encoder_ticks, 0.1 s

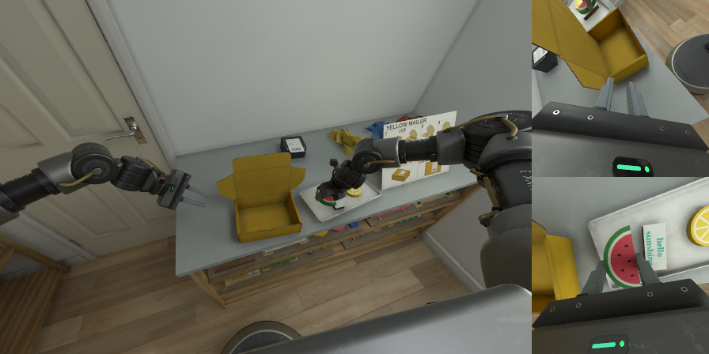R joints 91 48 -121 104 -45 -20 -48, 552 -342 903, 34 5 -94, 15 -99 0, 51. L joints 78 41 -86 99 -49 15 14, 535 112 1018, -1 -71 -71, -70 51 -50, 24. Torso joints 817. Base. Head -11 46. Camera 128 -15 1514, 68 -13 -72, -19 -98 0
3084,2598,668,3230,1536,1816,1497,51,2937,2514,1067,3173,1486,2224,2207,24,817,0,0,2048,1921,2574

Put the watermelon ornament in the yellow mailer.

3089,2597,669,3231,1528,1821,1500,48,2937,2514,1066,3172,1486,2224,2207,24,817,0,0,2048,1921,2574
